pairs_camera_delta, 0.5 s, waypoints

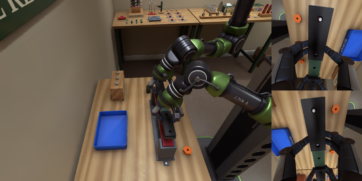R 122 5 723, 3 72 69, 100 -5 0, 33, tips 0 -25 144, 12 26 146, -12 26 146. L 126 114 612, 3 72 70, -100 4 0, 33, tips 0 25 144, 12 -26 146, -12 -26 146. Base. Camera 684, -3 -72 -69

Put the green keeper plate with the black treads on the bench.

R: position x=+91 y=+1 z=+5 rotation rx=+0.4 ry=+0.6 rz=+0.3 grip=-15 thumb thumb_x=+0 thumb_y=+29 thumb_z=-13 index index_x=+0 index_y=-26 index_z=-9 middle middle_x=+0 middle_y=-26 middle_z=-9 | L: position x=+91 y=+1 z=+4 rotation rx=-0.2 ry=-0.5 rz=-0.6 grip=-15 thumb thumb_x=+0 thumb_y=-29 thumb_z=-13 index index_x=+0 index_y=+26 index_z=-10 middle middle_x=+0 middle_y=+27 middle_z=-10 | base forward=+0 left=-1 turn_left=+0.0
